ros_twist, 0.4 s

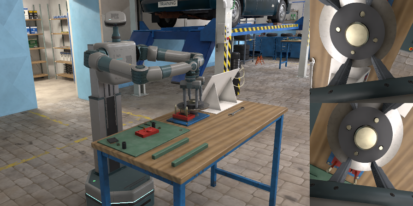R 654 87 90, 4 -3 -100, 92 38 2, 62. L 594 227 89, 1 6 -100, -92 -40 -3, 62. Base. Camera 1704 -1426 621, -65 72 -27, 75 66 -3

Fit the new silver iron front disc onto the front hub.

right_twist: {linear: {x: 0.000, y: 0.001, z: -0.026}, angular: {x: 0.00, y: 0.00, z: 0.00}}
right_gripper: {position: 0.060}
left_twist: {linear: {x: -0.001, y: -0.001, z: -0.023}, angular: {x: 0.00, y: 0.00, z: 0.00}}
left_gripper: {position: 0.060}
cmd_vel: {linear: {x: 0.000, y: 0.000}, angular: {z: 0.000}}
